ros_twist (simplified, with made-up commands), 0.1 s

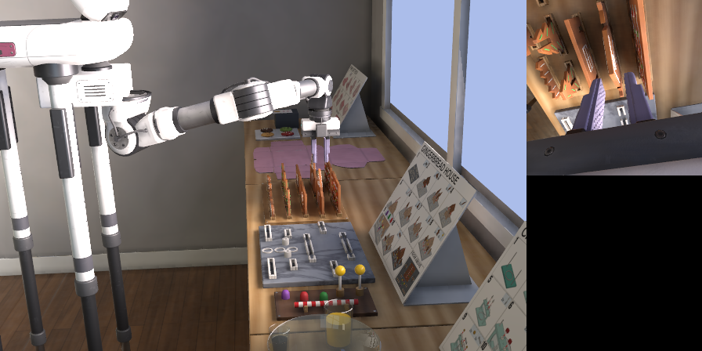R 768 199 972, 0 0 -100, 100 2 0, 24. Base. Camera 589 -1731 1529, 0 95 -30, 100 -1 -4

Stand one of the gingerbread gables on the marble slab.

twist: {linear: {x: -0.020, y: 0.003, z: -0.104}, angular: {x: 0.00, y: 0.00, z: 0.00}}
gripper: {position: 0.024}
cmd_vel: {linear: {x: 0.000, y: 0.000}, angular: {z: 0.00}}
